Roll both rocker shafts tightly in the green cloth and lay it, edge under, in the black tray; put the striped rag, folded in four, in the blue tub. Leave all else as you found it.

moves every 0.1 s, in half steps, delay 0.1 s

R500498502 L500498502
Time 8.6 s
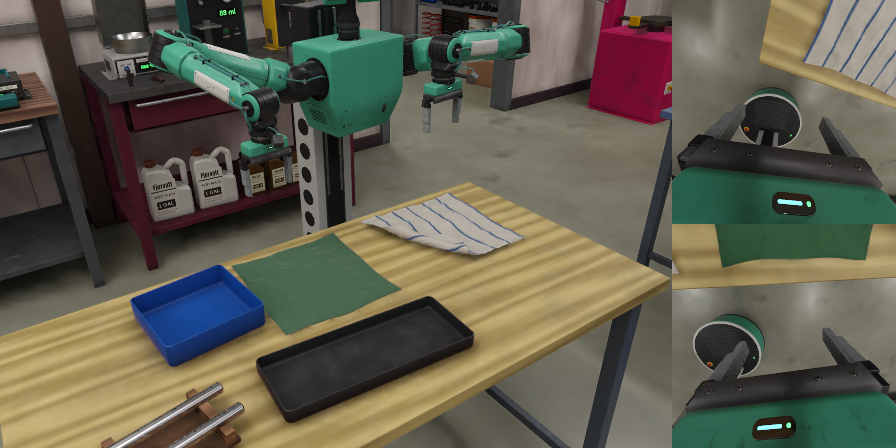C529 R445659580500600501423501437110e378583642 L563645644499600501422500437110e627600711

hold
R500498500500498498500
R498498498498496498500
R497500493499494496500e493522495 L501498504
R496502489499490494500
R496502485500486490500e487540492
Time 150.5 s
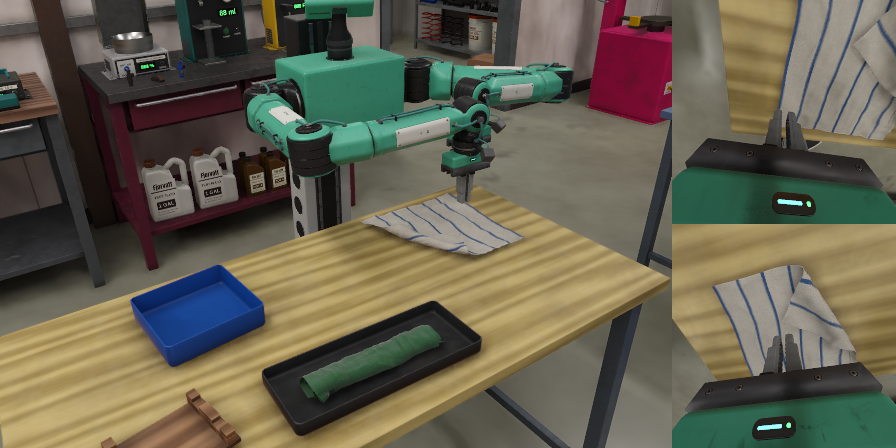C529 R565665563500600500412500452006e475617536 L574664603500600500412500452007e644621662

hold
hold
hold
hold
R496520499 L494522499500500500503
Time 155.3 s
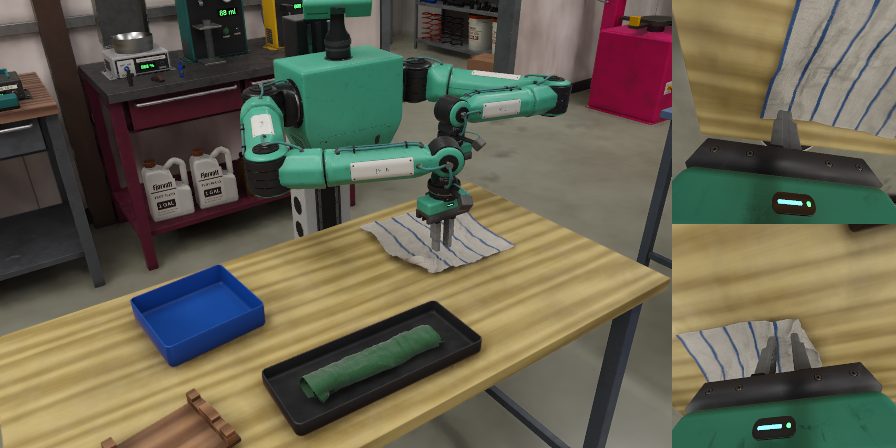C529 R551672529500600500413500451021e457622531 L557673600500600500413500451000e638625645

R578464555e586476522 L411464498
R576464553500500500506 L413464498500500500521
R562472545 L431472499
R541480531 L452480498
R520488515 L474490500
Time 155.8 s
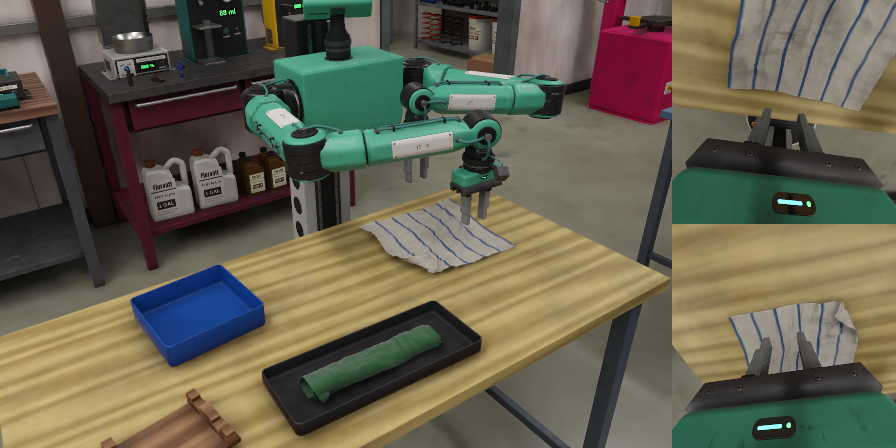C529 R569665542500600500413500450038e476618536 L538665599501600500413501451038e626619626

hold
hold
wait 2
R500498502
R500500502
R500500502 L500500502
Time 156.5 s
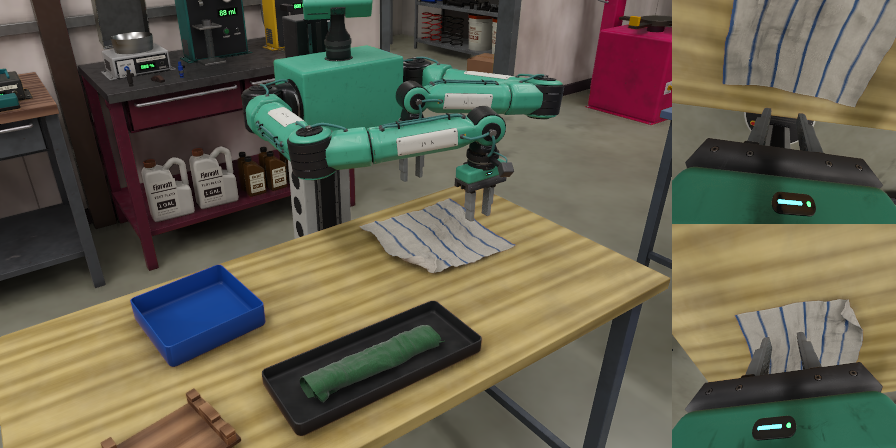C529 R570664542500600500413500450038e476617537 L537664600500600500413500451038e625619625

hold
hold
hold
R484514499
R466534496
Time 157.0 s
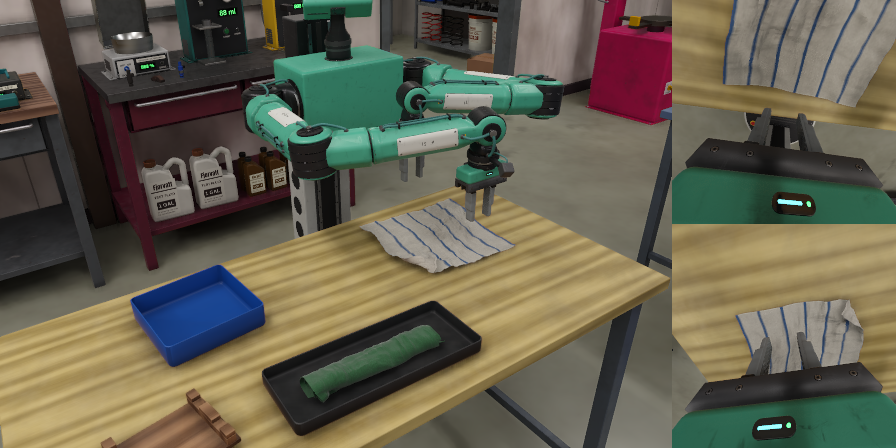C529 R569666542500600500413500450038e475618536 L537664600500600500413500451038e625619625

R453550492e456526483 L498498500
R447558489e450528484
R447558491e448534485
R453554492e457528489
R465548492e471524493
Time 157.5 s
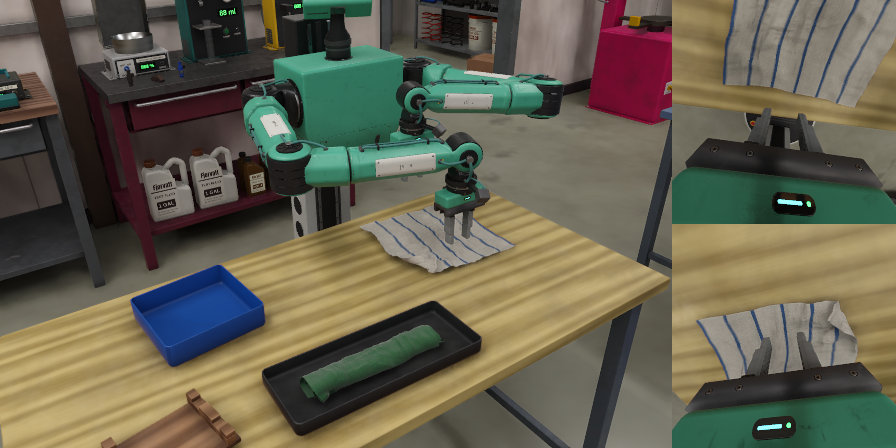C529 R556681539500600500413500450038e462626532 L537664599500600500413500451038e625619625

R477538490
R478528484
R471518477
R468508470
R467500468
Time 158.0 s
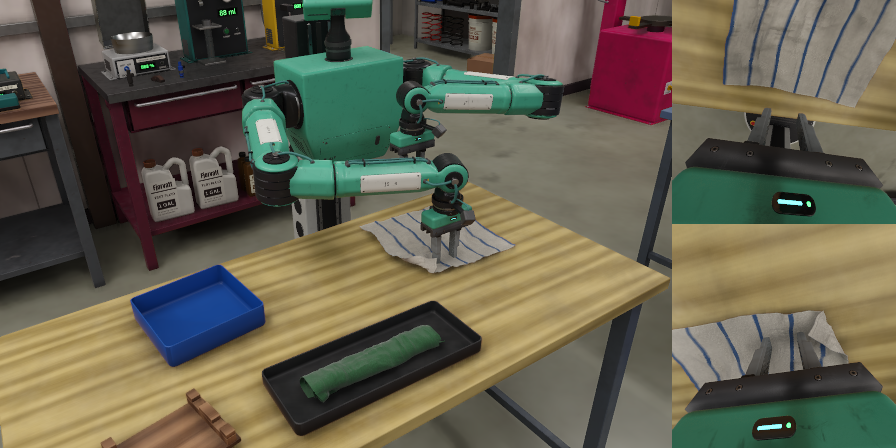C529 R549688534500600500413500450038e455629531 L537664599500600500413500451038e625620625

R467498468
R467498468
R467498468
R465498466
R465500466
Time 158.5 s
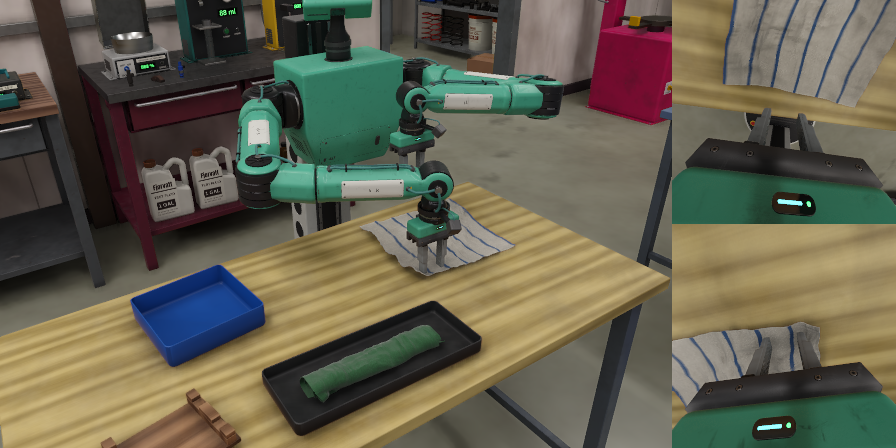C529 R540688525500600501413500450038e446630529 L537664599500600500413500451038e625620625

R467498468e476492498
R468490470
R470478471
R477454478
R492434489
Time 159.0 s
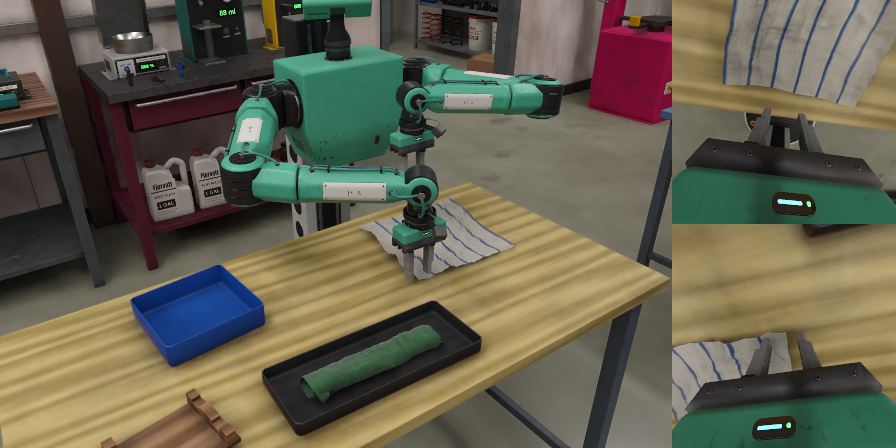C529 R532683516500600501413501450038e439626529 L537664599500600500413500451038e625619625

R524438514
R557450538
R577460551e574480504
R582464554e582480509
R580464554e581478513
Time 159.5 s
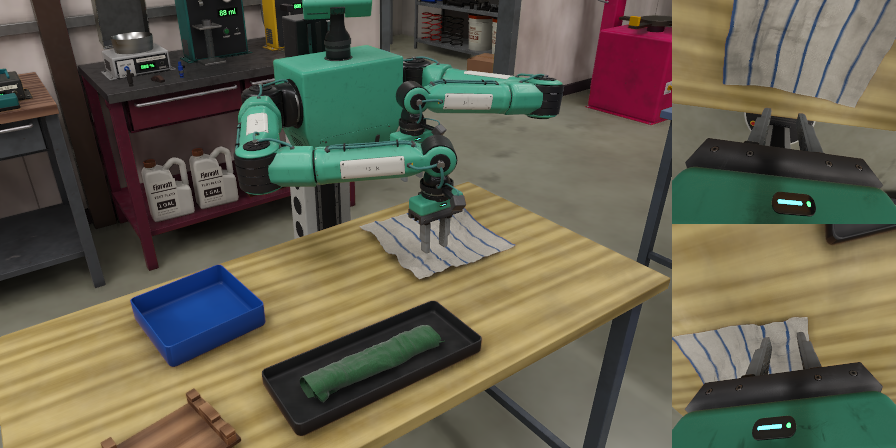C529 R546670525500600500413500450038e453620530 L537664599500600500413500451038e625619625

R576466553
R562472543
R544480530
R522488516
hold
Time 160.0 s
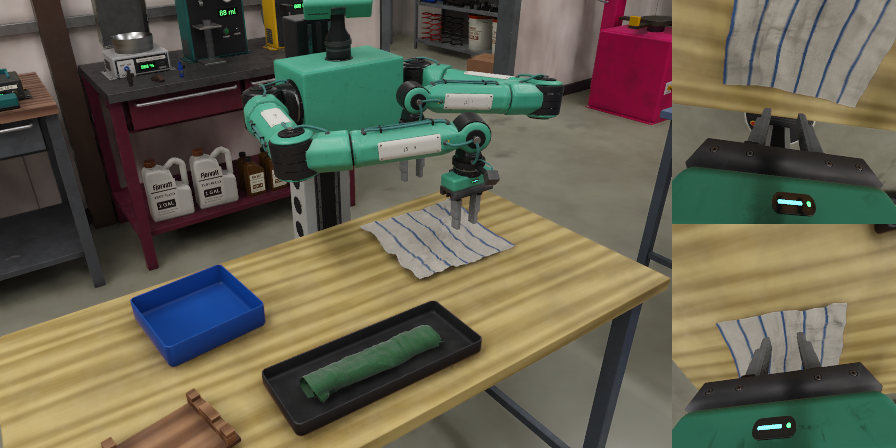C529 R561664534500600500413500450038e468617533 L537664599500600500413500451038e625619625

R500498502
hold
hold
hold
R502522502500504500500 L501522492500502500500
R506548501500506500500 L503546482500506500500
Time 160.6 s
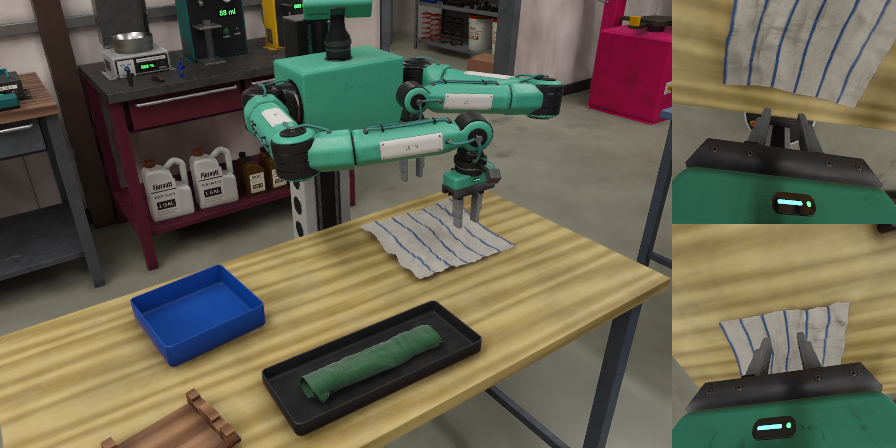C529 R561666535500600500413500451038e468618534 L537666599500600500413500451038e625621625

R510572500500508500500 L504570474500508500500
R512580498500512500500 L505580468498510500500
R510574500498510500500e511538506 L504572474498510500500
R508556503498506498500e512522504 L503556484500506500500
R504540503e506518503 L501542492
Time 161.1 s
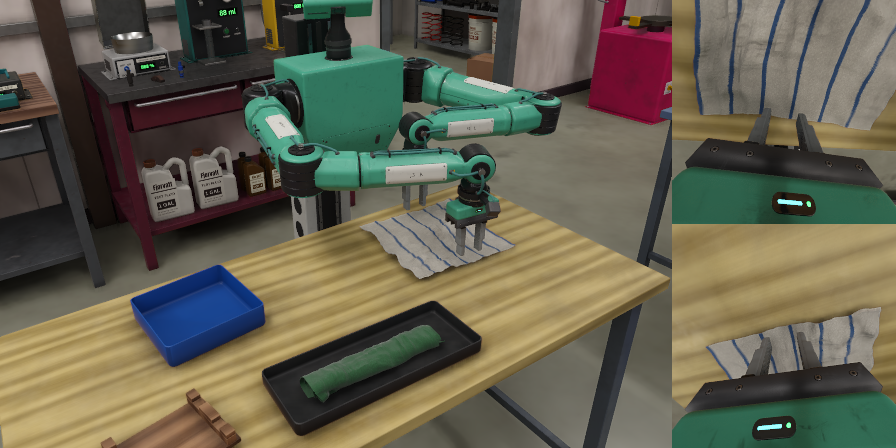C529 R564685534500600500409500458038e471627534 L538685592500600500409500458038e625632626

R500530502 L500532498
R498514502500500500500 L500516500498500500500
R498504502
hold
hold
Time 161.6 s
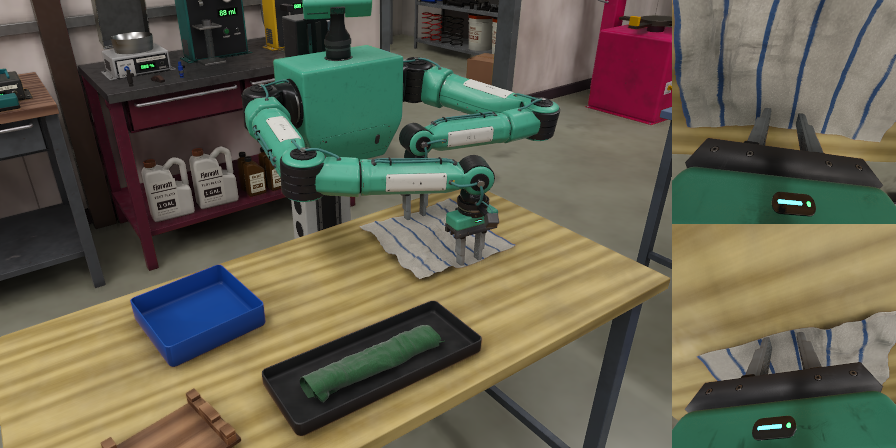C529 R565689534500600500409500459038e471629535 L539689592500600500409500458038e625634626

R498502500
hold
R498504500 L498504502
hold
R498506500
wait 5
R500506502500500500490 L500504502500500500490
L502504502
R502504502500500500490 L503502505502500500490
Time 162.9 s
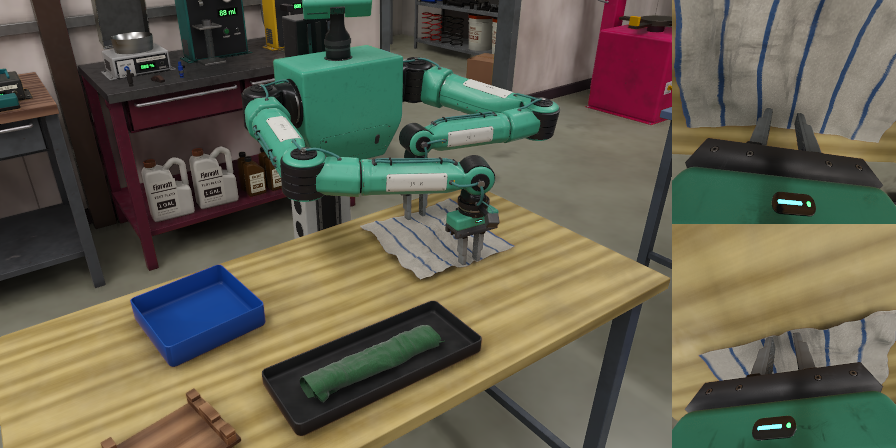C529 R565689534500600500409500459028e471629535 L539689592500600500409500458028e625634626

R503504505 L503504505502500500490
R503506505500500500491 L504504503500500500490
R503506505 L506504503500500500491
R503506505500500500495 L505504505500500498493
R503506505 L505504505
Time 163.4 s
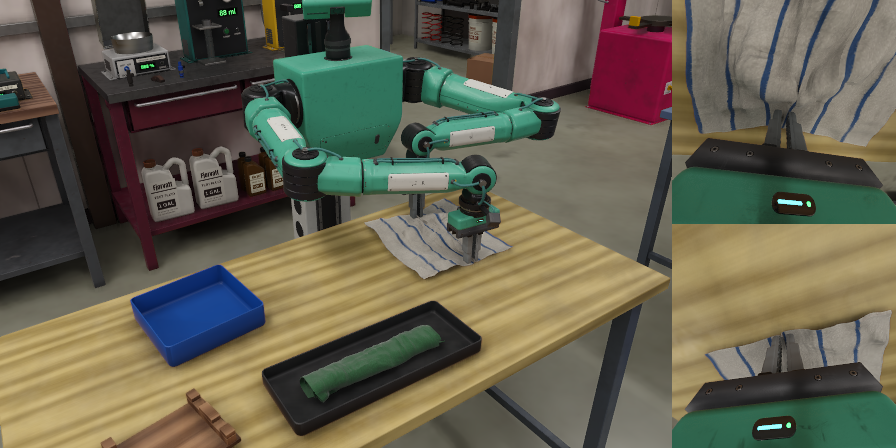C529 R566689535500600499409500459003e472629535 L540689592500600500409500458004e626634627

R502506502 L504504503500500500495
R502504502
hold
R500506502502500498490
hold
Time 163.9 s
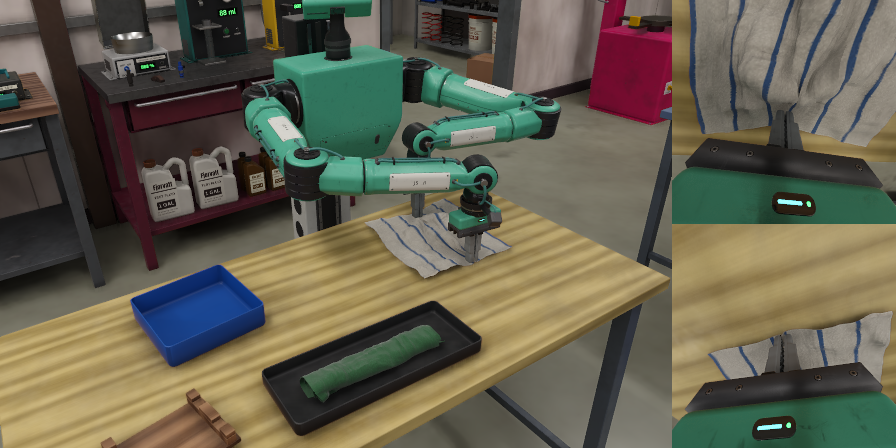C529 R566689535500600500409500459002e473629535 L540689592499600500409499458001e626635628

R500506502500500500500
hold
hold
R501482504 L501480504
R503456505 L503454505
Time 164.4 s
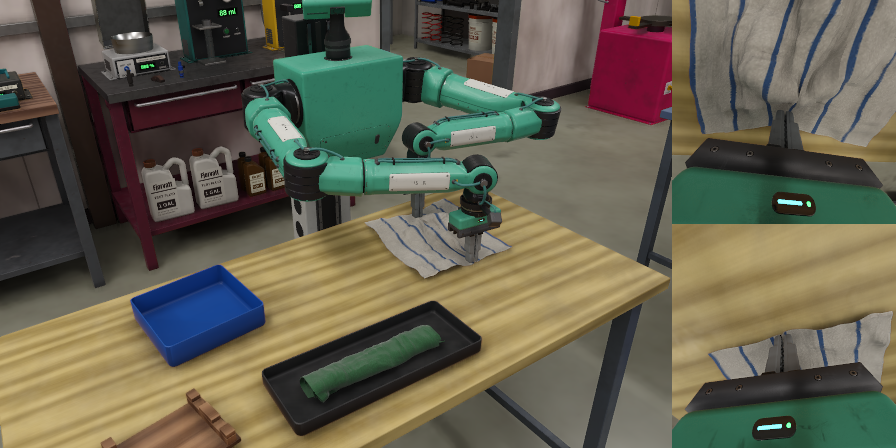C529 R566688535500600500409500459002e473629535 L540688592500600500409500458001e626634628

R504428503 L503428505
R503412505 L503414507
R503408505e510452504 L503408507e504474501
R503410505 L503410505
R504410503 L503412505
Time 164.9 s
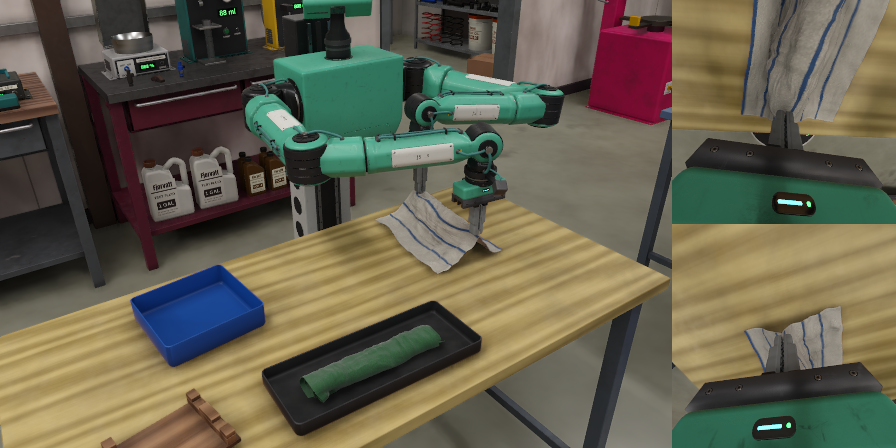C529 R568666536500600500409500459002e474618536 L542666593500600500409499458001e627624628

R502414502 L499414504e500422502
R488430496 L488432498e489434492
R473454492 L475456492
R460498483e463496488 L460500483
R455538480 L453538480
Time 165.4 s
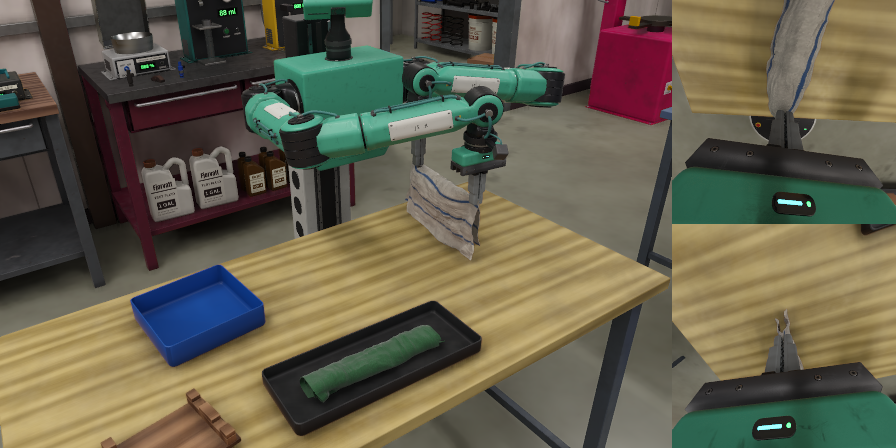C529 R564653534500600500409500459002e471611535 L538652591500600500409500458001e623612623

R451554478 L451554480
R453556480 L453554480
R452554482 L453554480
R450554482 L453554480
R453554480 L453554480
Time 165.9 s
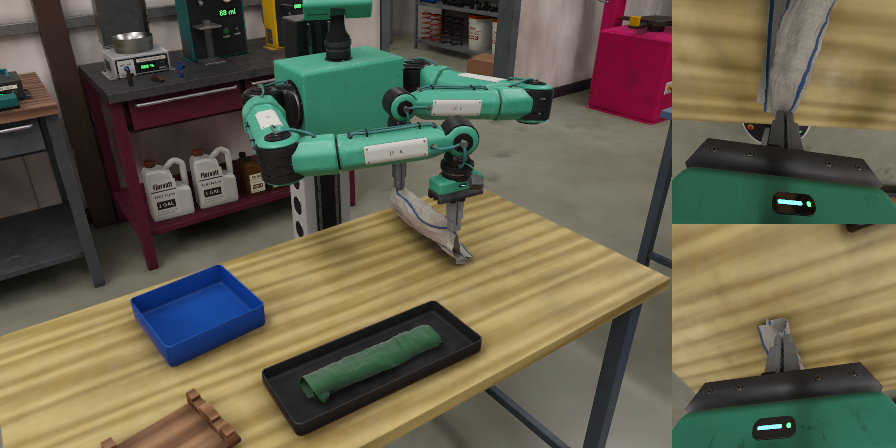C529 R551668528500600500409500459002e457619531 L525667585500600500409500458001e613620613

R453554480 L453554480
R453554480e454526494 L452554482
R454552482e454522496 L454552482
R460546485 L460548483
R466540486 L466542486
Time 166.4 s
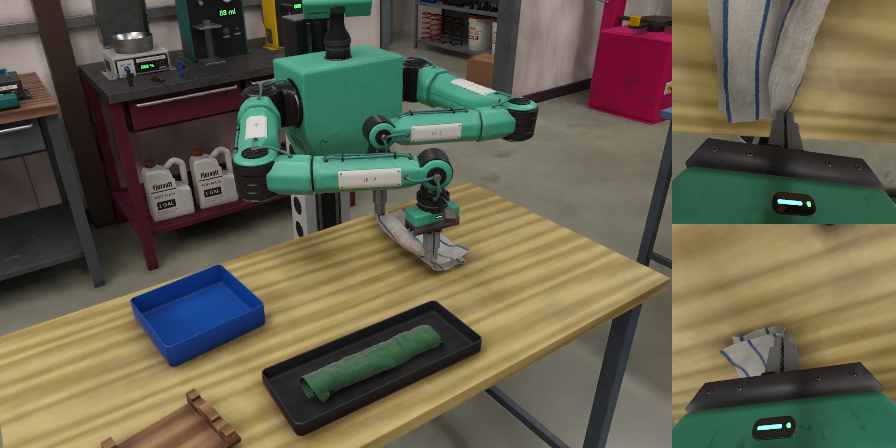C529 R538682522500600500409500459002e445626529 L512682580500600500409500458001e602628605

R471534489 L471532489
R477526490 L477526492
R488514496 L487514496
R496506501
hold
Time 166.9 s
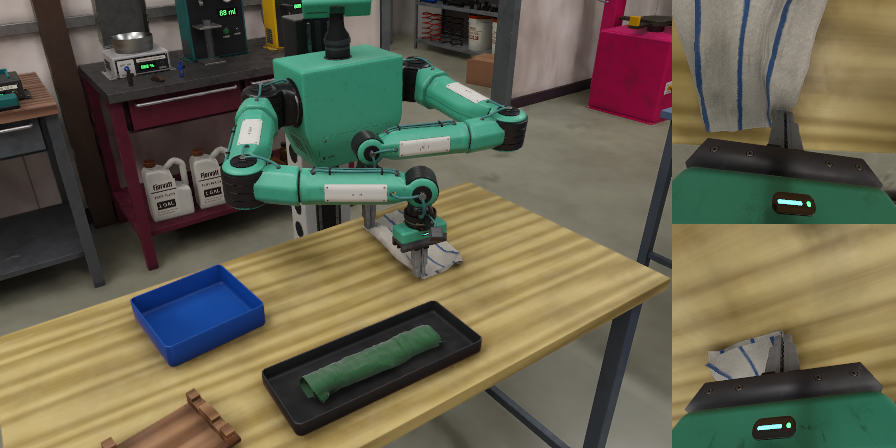C529 R533688520500600500409500459002e440629529 L507688578500600500409500458001e597632602

hold
hold
hold
R498498500500500500510 L500498502500502500510
R496498499500500500514 L496498501500502500514
R490496498 L488496496500500500500
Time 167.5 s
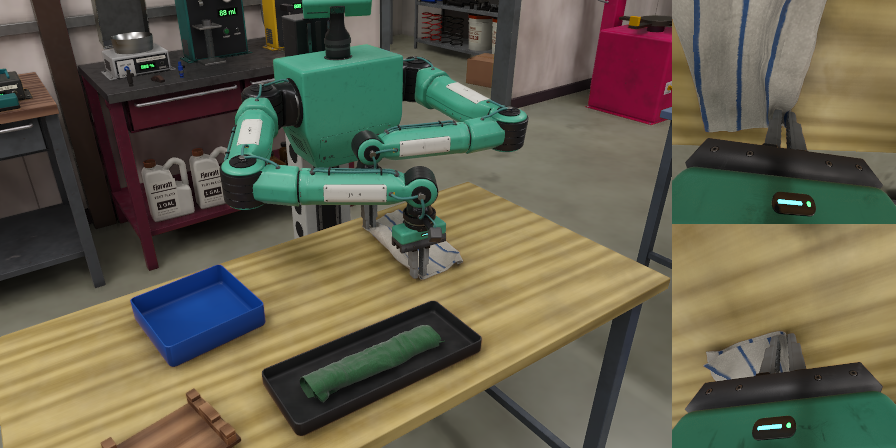C529 R533688520500600500409501459016e439630529 L507688577500600500409500459015e597632602

R483492495 L481494493
R471488489 L471490489
R464482486 L466484486
R475458492 L475460492
R490438500500498500503e492470499 L494438497498502500503
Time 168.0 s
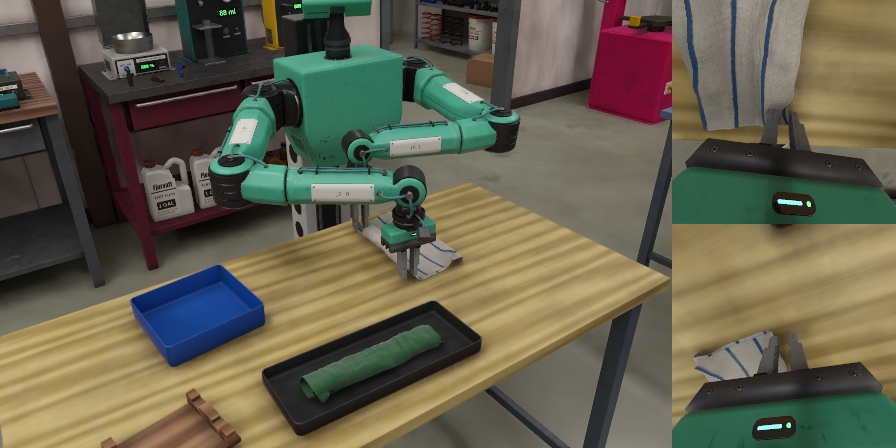C529 R526684517501600500409501459016e433628529 L500684574500600500409500459015e590630598

R500444512498488500500e500468498 L516444499498512502500
R501464520496476497503 L529464497496524501500e530480513
R498482524497468495500e486500500 L535480494496532501500e538488518
R496488526499466494503e484508501 L538488492494534501505e541494521
R493494527499464496500e486506502 L542494493494536501500e543498523
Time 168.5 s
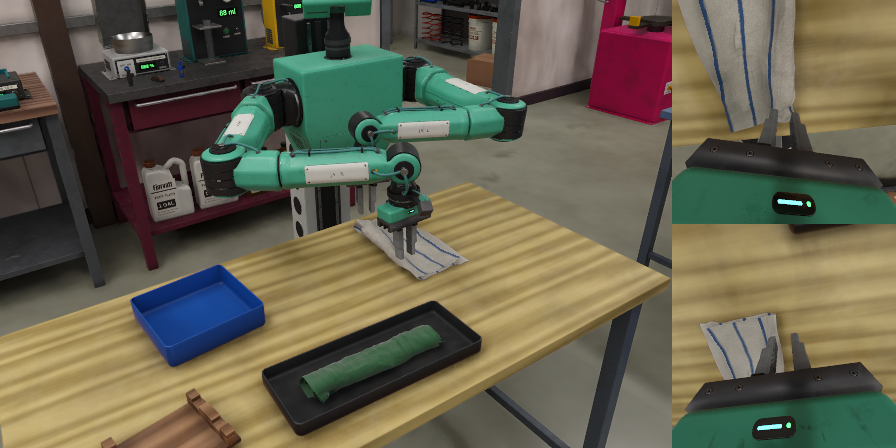C529 R525675521504600499420503440024e430624529 L507675572498600497402498480023e597625602

R496488526497464495500 L544490491494536501500
R497492528497464495500 L542494493495536503500
R495492528499464494505 L540494492495536503505
R495492528499464494500 L540494492494536501500
R495492528497464493503 L540492492494536501503
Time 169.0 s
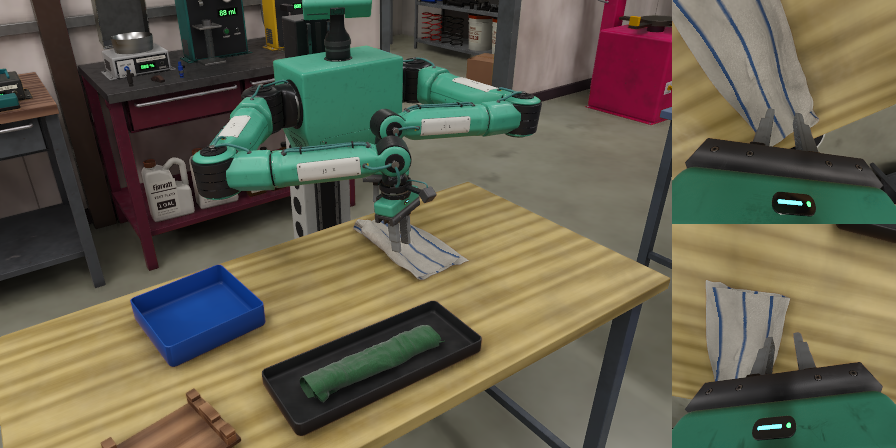C529 R524673528510599499446505416029e425624530 L518673570494600492401495515028e608624609

R495494528497464495500 L542492493494538501500
R495492528497464495500 L542492493494536501503
R497492528497464493500 L542492493493536503500
R495492530499464494505 L540492492493536503500
R495492530499464496500e488498502 L540492492494536501500
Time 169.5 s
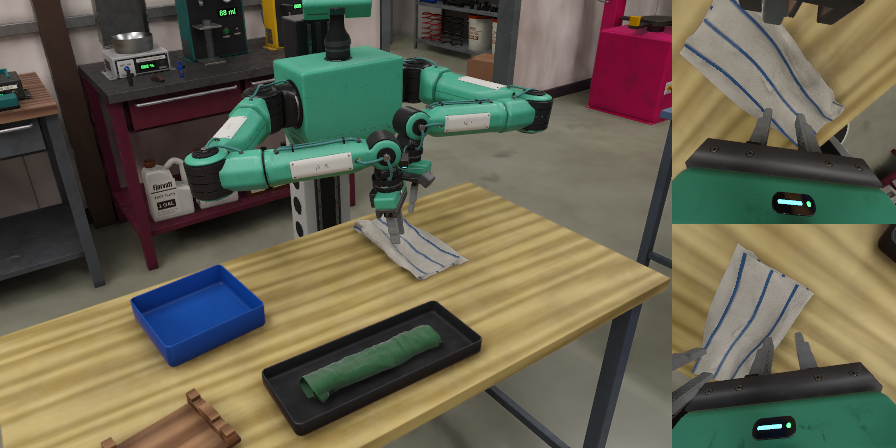C529 R523671535516599502477505403037e421625530 L530671567488599489412495548034e617625617

R495492528497462495503e490496500 L540492492494536501505
R495492528497464493500e491500503 L540494492496536501500e530502529
R495494528499464494500 L540494492496536501503e524504526
R495490528497464493500 L540488492494538501500e522502526
R493494529497464495505 L539494494494536501500e524506528
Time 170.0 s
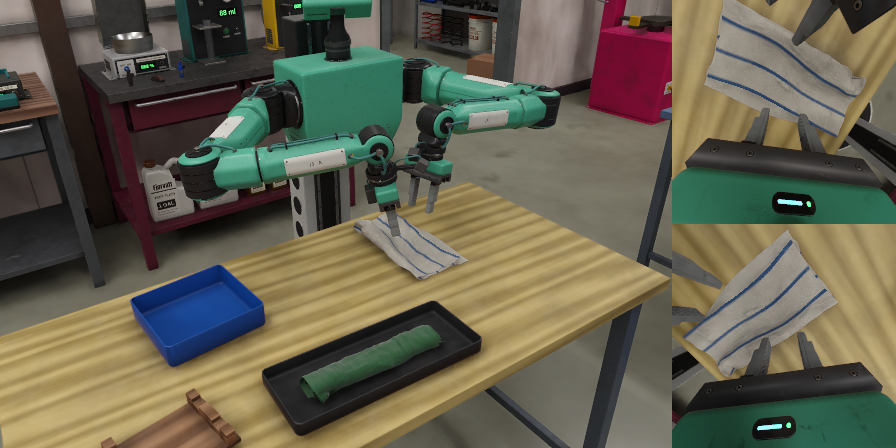C529 R521670542520598506513503401040e417625531 L540670564483598489434497575042e625626625

R493490527497464495500 L540492492493536503500
R495492528499466496500 L537494494493534503503
R496494524499472496500 L531496495496528501500
R497496518499480496500 L523496496498520500500
R496498510498490498500 L512496500498512500500
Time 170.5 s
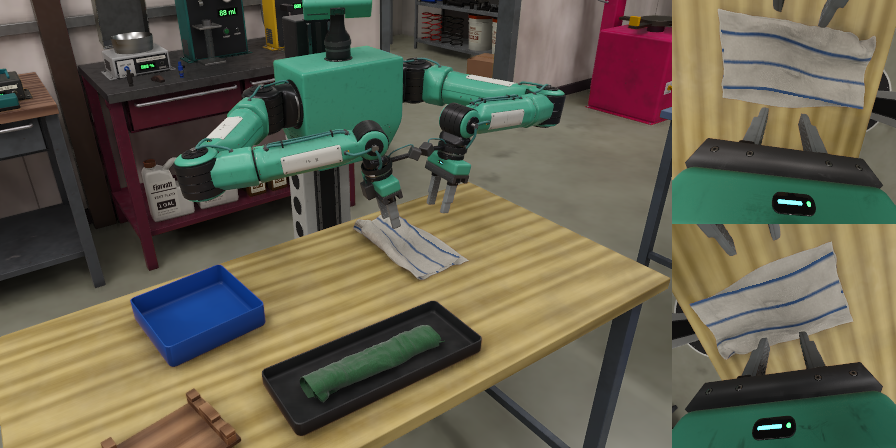C529 R520668548522597510540500408045e416626532 L550668562478597490457499591045e629627630

hold
hold
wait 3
R502496502
hold
R502498502
